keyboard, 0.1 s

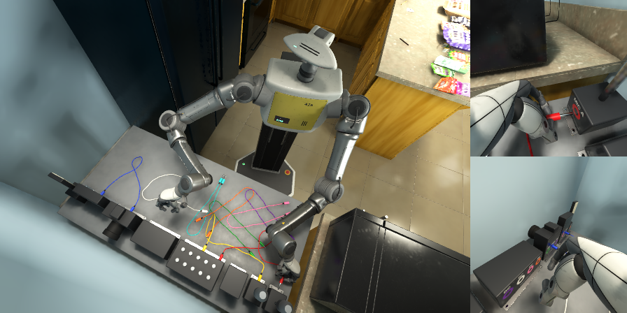R -267 1066 278, -7 93 -37, -98 1 19, 10, tips 17 32 122, 18 70 123, 7 46 80, -11 43 71. L 264 1183 1, -37 86 -36, -90 -24 35, 0, tips 18 -39 122, 21 -62 123, 7 -49 67, -11 -47 60. Base. Camera 1229, 3 88 47, 100 -4 0

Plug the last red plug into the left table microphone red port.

R> x1 L> i1 q1
